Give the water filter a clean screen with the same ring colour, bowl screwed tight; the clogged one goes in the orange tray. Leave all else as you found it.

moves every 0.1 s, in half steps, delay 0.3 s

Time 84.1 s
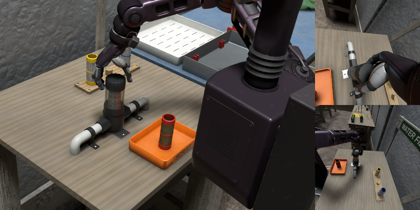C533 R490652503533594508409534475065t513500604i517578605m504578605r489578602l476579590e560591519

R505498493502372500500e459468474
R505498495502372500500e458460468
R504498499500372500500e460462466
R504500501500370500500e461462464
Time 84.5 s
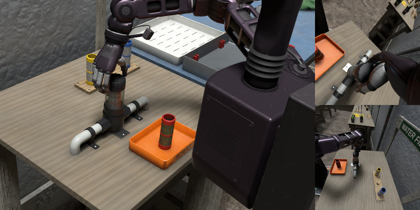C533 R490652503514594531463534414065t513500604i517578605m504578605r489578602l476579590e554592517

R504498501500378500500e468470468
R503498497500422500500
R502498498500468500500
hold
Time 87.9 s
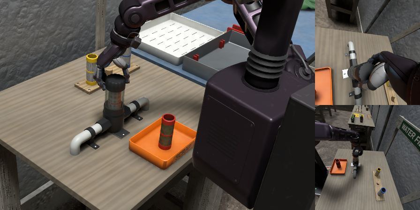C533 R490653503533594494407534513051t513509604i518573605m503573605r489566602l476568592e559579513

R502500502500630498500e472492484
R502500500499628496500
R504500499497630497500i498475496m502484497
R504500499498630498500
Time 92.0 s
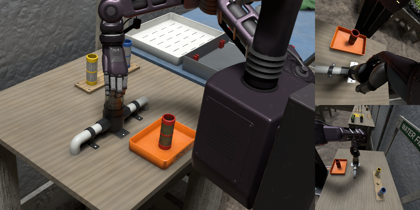C533 R490653503479594527558534426064t513501604i518577606m503578605r489578602l477579590e547585510

hold
hold
Rt500513500i500490500m500488500r500489500l500489502
hold
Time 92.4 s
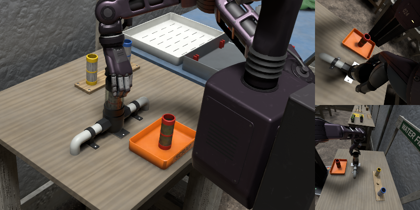C533 R490653503477594525563534430064t513501604i518577606m503578605r489578602l477579590e546585510

Rt500512500i500490500m500488500r500489500l500493501
Rt500506500i500499500m500499499r500498500
Rt501522498i499491500m500495499
Rt503537491i499483498m501491497
R499500496500526500500t503540489i499479498m501488498
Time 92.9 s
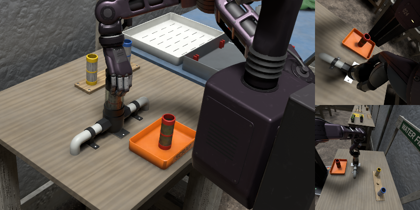C533 R490653503477594525563534430053t513506605i518573606m503571606r489567602l477570592e546585510

R499500494500570502500t503539488i500477496m501486497r500498500l500498500e511488502
R498500492502606502500i499476496m500485497
R496500493502622502500
R497500495502626500500t504539488i499477497e533504521
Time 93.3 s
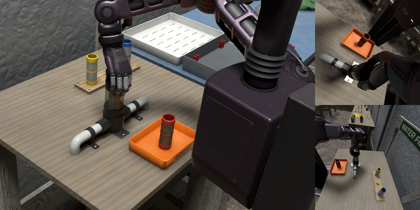C533 R490653503481594527555533423051t513509605i518573606m503572605r489569602l477570592e546585510

R495500495502626500500e540508524
R495500497502626502500e537502518
R495500497502624502500
R496500499502624500500e522474497
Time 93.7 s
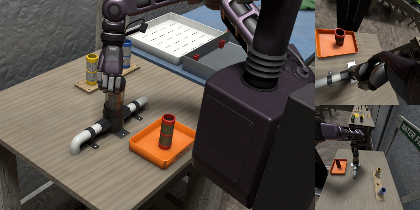C533 R490653503508594533481534408051t511509604i518573605m503572605r489567602l477568592e552585513

R496500499502626500500e518474496
R496500501502626500500t506539488e514480497
R498500500502624500500e507484494
R498500500502624498500e499490494
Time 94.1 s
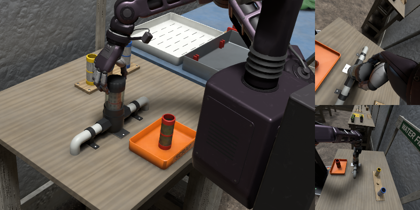C533 R490653503530594516417534455051t511509604i518573605m503572605r489567602l477568592e558581514

R500500500502624498500e490490490
R500500500500624498500e483488487
R502500500500626498500
R502500500500618498500e474494485
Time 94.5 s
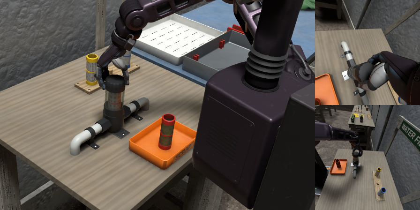C533 R490653503531594488412534533051t511509604i518573605m503572605r489567602l477568592e558578513

R502500500500604498500
R502500500500586498500
R502500500498572498500
R502500498498562498500
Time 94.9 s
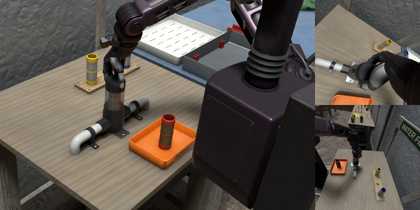C533 R490653503512594469464533587051t512510604i518573605m503573605r489567602l477568592e554576510

R502500498498556498500t507538488i498476496
R502500498498550498500
R502500498498544498500
R502500500498534500500t510538488
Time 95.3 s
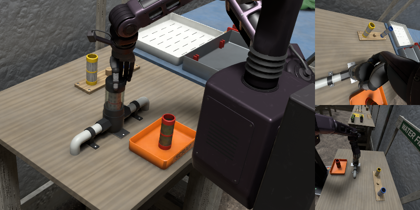C533 R490653503496594467510533594050t510510604i519573605m503573605r489567602l477568592e550575507

hold
Rt512538488
hold
hold
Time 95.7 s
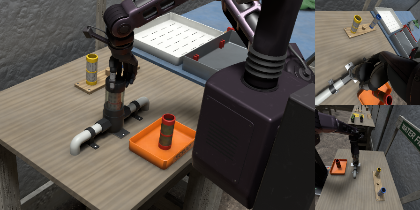C533 R490653503487594470534533588050t509510604i518573605m503573605r489567602l477568592e548575506

R502500498496514499500e497496495
R502500498496526499500
R502500498498532498500t513538488
R503500497498532500500t516538488
R503500497496522501500
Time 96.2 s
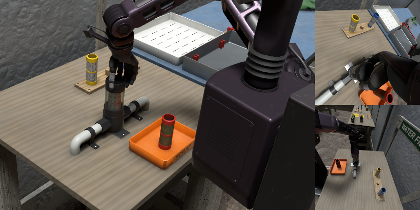C533 R490654503486594470538533586050t508510604i519573605m504573605r489567602l477568592e548575505

R503500497496512499500t520538487i495476496m498483497
Rt522538487
hold
hold
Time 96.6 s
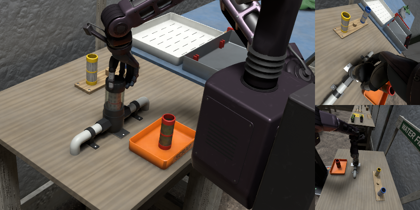C533 R490653503481594473550533580050t504511604i521572605m505574605r489567602l477568592e547575504

Rt513520497i496487499m499491499
R502498500t499500500i500499500m501500500
Rt500498500i500502500m500502500r500502500l500502500
R502498498t500497500i500505500m500504500r500505500l500504500
Rt504487500i499511500m500511500r500513500l500508499
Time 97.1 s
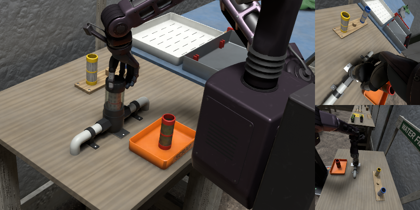C533 R490654503481594473550533580051t504510603i522573605m504574605r489567602l477568592e547575504

Rt507477498i498515499m499515500r500519500l500516495
Rt508480498i497510499m499512500
Rt506490499i497506499m499506500l500510496
Rt503500501r500506499l500505497
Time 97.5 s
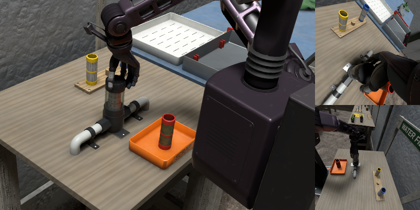C533 R490653503481594472552534578081t507493603i521587605m504587605r489582603l477580590e547575504

hold
Rt501502501
Rl499502499
hold
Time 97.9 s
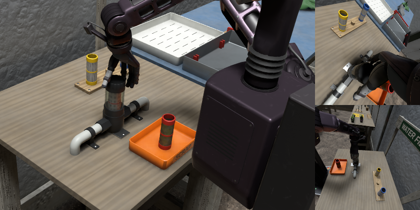C533 R490653503481594472553534578081t512488603i518589604m504590605r489590602l477586587e547575504

hold
hold
R500498498
R500490498
R500480498
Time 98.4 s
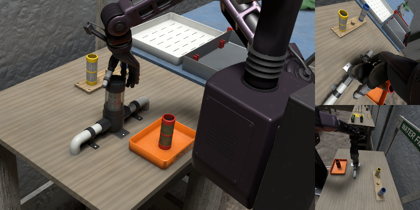C533 R490653503481594472553534578081t512489603i518588605m504590605r489590602l476588586e547575504

R502462498
R503440497502498502500
R511428502506492507500e533452484
R521428510512482516500e555438480
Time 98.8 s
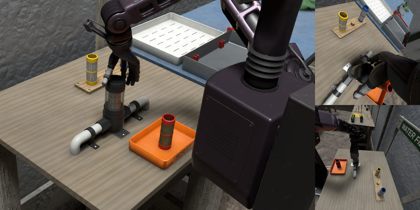C533 R490650503481594472553534578081t512489603i518588605m504590605r489590602l476588586e548573504

R535434521520472524500e582442492
R547442528527464531500e611462512
R554448533531460536500e626480523
R552454531531460536500e633512538
